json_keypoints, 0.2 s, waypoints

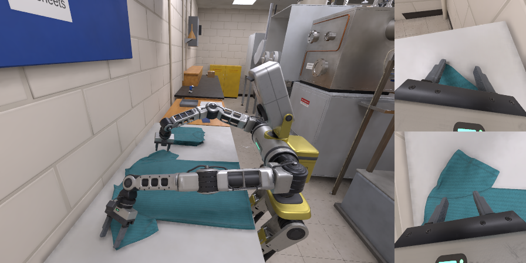R 625 -203 939, 23 -30 -93, -96 -25 -16, 59. L 687 343 869, 28 55 -79, 89 -46 0, 66. Base. Camera 365 760 1501, 4 -91 -41, -100 -6 4
{"right": {"points": [597.7, -167.2, 1050.2, 663.1, -193.4, 945.3, 587.7, -213.2, 933.0]}, "left": {"points": [653.1, 276.8, 963.6, 725.1, 323.1, 869.2, 648.4, 362.6, 869.4]}, "base": [0.0, 0.0, 0.000]}

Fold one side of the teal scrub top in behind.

{"right": {"points": [596.2, -171.2, 1049.8, 659.3, -193.4, 942.7, 585.6, -219.9, 933.8]}, "left": {"points": [656.1, 283.4, 963.6, 728.7, 330.7, 870.0, 652.0, 370.2, 870.3]}, "base": [-0.2, 0.0, 0.000]}
